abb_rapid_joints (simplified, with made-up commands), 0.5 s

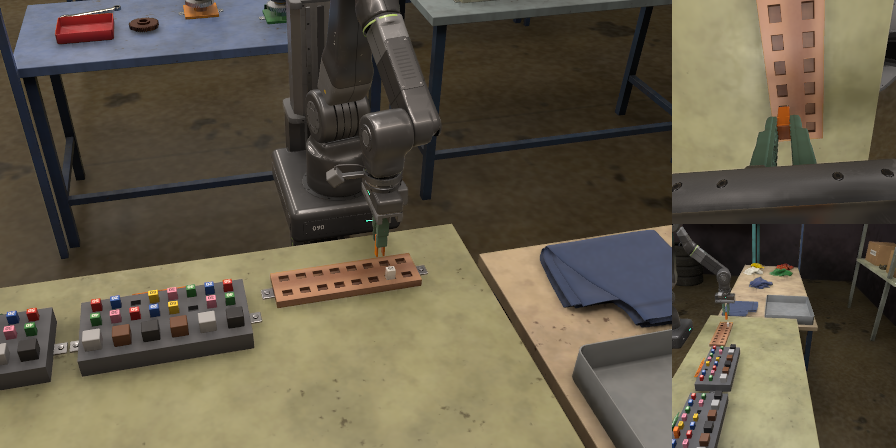R joints -9 22 107 0 51 100, 427 -5 118, 0 0 -100, -100 1 0, 12. Torso joints 510. Base. Camera 1478 -339 971, -78 18 -60, 23 97 0
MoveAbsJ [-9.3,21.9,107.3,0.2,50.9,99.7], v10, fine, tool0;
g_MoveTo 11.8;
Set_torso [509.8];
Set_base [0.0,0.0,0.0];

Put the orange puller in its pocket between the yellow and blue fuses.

MoveAbsJ [10.4,23.8,104.0,-0.3,52.2,80.3], v300, fine, tool0;
g_MoveTo 0.0;
